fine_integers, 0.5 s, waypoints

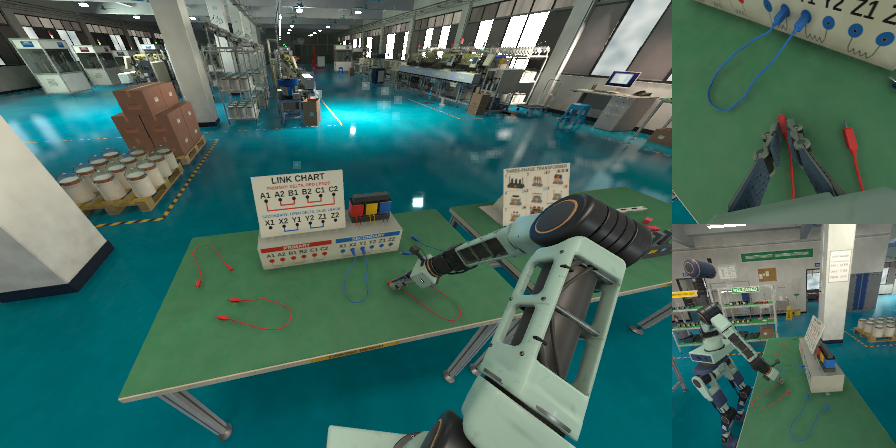R 576 -40 30, 25 49 -83, 89 -45 0, 12. Base. Camera 6 143 752, 79 7 -61, 9 -100 0
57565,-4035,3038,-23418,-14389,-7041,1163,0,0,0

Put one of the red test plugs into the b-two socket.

57903,11625,10539,-26179,-10341,-7819,0,0,0,0
